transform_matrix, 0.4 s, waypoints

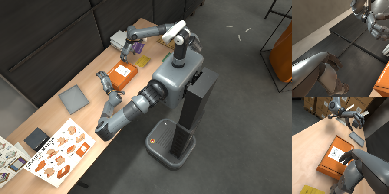R 546 -127 1041, -7 -16 -99, 13 98 -17, 78, tips 17 0 123, 28 94 124, 6 95 124, -17 94 121. L 560 173 1082, 89 -13 -43, -37 33 -87, 52, tips 17 -12 123, 27 -81 124, 6 -81 125, -16 -81 121. Base. Camera -260 629 2237, 34 -39 -86, -79 -61 -4
right matrix: -0.989 0.134 -0.067 0.546 0.143 0.977 -0.158 -0.127 0.044 -0.166 -0.985 1.041; gripper: 0.078; thumb: 0.017 0.000 0.123; index: 0.028 0.094 0.124; middle: 0.006 0.095 0.124; ring: -0.017 0.094 0.121
left matrix: -0.255 -0.374 0.892 0.560 -0.935 0.331 -0.128 0.173 -0.247 -0.866 -0.434 1.082; gripper: 0.052; thumb: 0.017 -0.012 0.123; index: 0.027 -0.081 0.124; middle: 0.006 -0.081 0.125; ring: -0.016 -0.081 0.121
base: 0.000 0.000 0.000

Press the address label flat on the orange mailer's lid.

right matrix: -0.988 0.138 -0.069 0.544 0.148 0.977 -0.155 -0.135 0.046 -0.163 -0.986 1.053; index: 0.028 0.093 0.124; middle: 0.006 0.094 0.124; ring: -0.017 0.093 0.121
left matrix: -0.255 -0.374 0.892 0.560 -0.935 0.331 -0.128 0.173 -0.247 -0.867 -0.434 1.082; thumb: 0.017 -0.013 0.123; index: 0.026 -0.081 0.124; ring: -0.015 -0.081 0.121
